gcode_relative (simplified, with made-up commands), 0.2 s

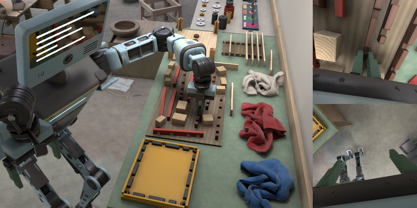R 414 -277 272, 0 0 -100, 0 -100 0, 110. L 491 433 37, 1 0 -100, 93 37 1, 10. Base. Camera 999 -546 930, -47 62 -62, 80 60 -1

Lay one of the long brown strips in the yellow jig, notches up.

T2 G91 G1 X0.2 Y-1.2 Z24.6 A0.0 B0.0 C-0.5 S0.2
